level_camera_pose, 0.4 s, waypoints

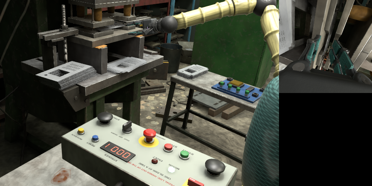R -17 336 1564, -81 25 52, -19 -97 18, 37. Base. Camera 1371, 3 42 91, 100 -6 0
R496584641419525552481403518037 B500500500

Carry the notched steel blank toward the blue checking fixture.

R495583653420518558486402510037
